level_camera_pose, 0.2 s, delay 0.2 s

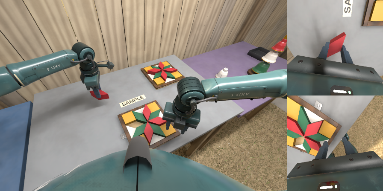R 123 447 230, 0 100 0, 95 0 -32, 47. L -219 443 421, -1 100 1, 19 1 -98, 37. Base. Head -2 48. Camera 542, 0 74 67, 100 0 0
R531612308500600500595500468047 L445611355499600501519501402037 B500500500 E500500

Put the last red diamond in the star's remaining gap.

R551612305500600499595500468047 L468611338500600501534501406027
